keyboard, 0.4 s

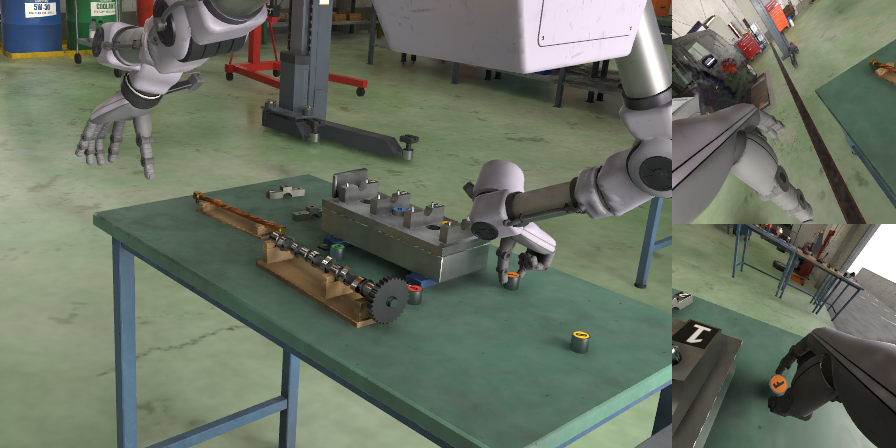R 364 581 1439, -8 99 15, 89 0 45, 17, tips 15 22 125, 22 65 126, 5 43 74, -11 40 66, -27 38 59. L -324 400 1380, 0 100 0, 76 0 -65, 96, tips 15 12 123, 26 -105 124, 5 -106 125, -16 -106 122, -40 -102 103. Base. Camera 609, 2 33 94, 100 -6 0

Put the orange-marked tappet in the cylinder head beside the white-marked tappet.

R> a2 r18 w1 x17 thumb 2 12 -4 index -1 -13 -6 middle 0 0 -3 ring 0 -1 -3 little 0 0 -3
